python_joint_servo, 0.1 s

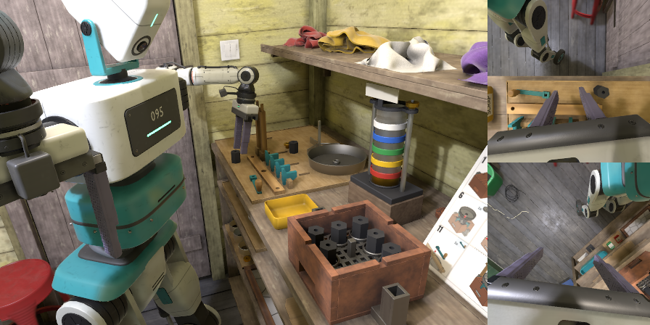R joints 43 112 -9 125 -55 107 -130, 240 -400 1138, 0 0 -100, 34 94 0, 128. L joints 90 125 -90 124 98 -98 42, 152 493 946, -15 -14 -98, -66 75 -1, 53. Torso joints 376. Base. Camera 557 -632 1403, -30 87 -40, 95 30 -7
right.servo_j([0.742, 1.953, -0.164, 2.185, -0.960, 1.872, -2.261])
right.gripper.move(0.128)
left.servo_j([1.570, 2.173, -1.576, 2.169, 1.710, -1.715, 0.727])
left.gripper.move(0.053)
torso.move(0.376)
base.move(0.000, 0.000, 0.000)

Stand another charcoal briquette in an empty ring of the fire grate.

right.servo_j([0.742, 1.952, -0.165, 2.187, -0.962, 1.870, -2.260])
left.servo_j([1.564, 2.237, -1.603, 2.050, 1.667, -1.715, 0.549])
